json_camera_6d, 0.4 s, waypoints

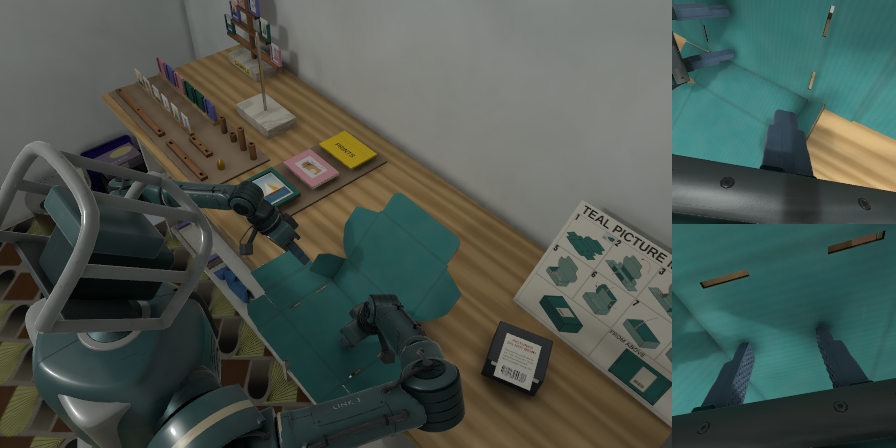R 48 261 1226, -22 43 88, -79 44 -41, 60. L -78 83 1245, 57 66 49, -46 -23 86, 0. Base. Camera 1941, 0 -68 -73
{"right": {"position": [0.048, 0.261, 1.226], "rotation": [0.567, 0.787, -0.243, -0.794, 0.444, -0.414], "gripper": 0.060}, "left": {"position": [-0.078, 0.083, 1.245], "rotation": [-0.680, 0.712, -0.177, -0.464, -0.229, 0.856], "gripper": 0.000}, "base": [0.000, 0.000, 0.000]}

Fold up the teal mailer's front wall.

{"right": {"position": [0.050, 0.270, 1.234], "rotation": [0.570, 0.782, -0.251, -0.794, 0.446, -0.413], "gripper": 0.060}, "left": {"position": [-0.129, 0.172, 1.231], "rotation": [-0.651, 0.740, -0.170, -0.470, -0.217, 0.856], "gripper": 0.000}, "base": [0.000, 0.000, 0.000]}
